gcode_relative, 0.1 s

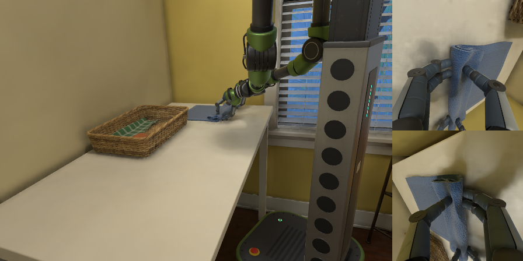R 520 -263 806, 52 15 -84, -81 -24 -54, 17, tips 0 -18 145, 12 17 147, -12 15 147. L 464 -74 805, 51 15 -85, 81 24 53, 19, tips 0 18 146, 12 -19 146, -12 -17 147. Base. Camera -321 984 1220, 63 -69 -35, -75 -65 -7

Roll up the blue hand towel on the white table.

T1 G91 G1 X0.4 Y0.2 Z-0.5 A0.1 B-0.2 C0.0 S0.0
T1 M100 (thumb) 0.0 1.4 0.0
T1 M100 (index) 0.0 -1.4 0.0
T1 M100 (middle) 0.0 -1.6 -0.5
T2 G91 G1 X0.4 Y0.1 Z-0.9 A0.1 B-0.2 C0.0 S0.1
T2 M100 (thumb) 0.0 -1.8 0.1
T2 M100 (index) 0.0 1.0 0.0
T2 M100 (middle) 0.0 1.3 0.1
